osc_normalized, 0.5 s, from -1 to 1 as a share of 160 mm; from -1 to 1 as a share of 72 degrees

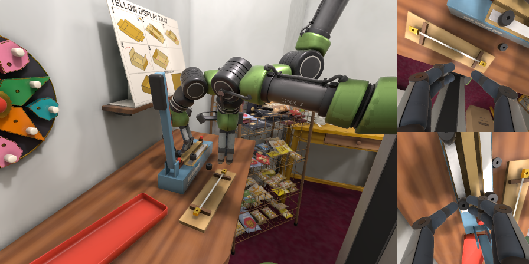R 544 15 88, -5 0 -100, -99 12 5, 17, tips 0 -18 145, 12 15 145, -12 17 146. L 371 59 118, 0 0 -100, 26 -97 0, 30, tips 0 24 145, 12 -23 146, -12 -23 146. Base. Camera 272 569 382, 31 -88 -35, -94 -34 2

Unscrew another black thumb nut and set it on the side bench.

[-0.006, -0.004, -0.002, -0.001, 0.001, -0.789, 0.62, 0.000, -0.015, 0.001, 0.000, 0.015, 0.006, 0.000, 0.015, 0.001, -0.001, -0.002, 0.000, 0.000, 0.000, 0.000, 0.53, 0.000, 0.000, 0.000, 0.000, 0.000, 0.000, 0.000, 0.000, 0.000, 0.000, 0.000, 0.000]
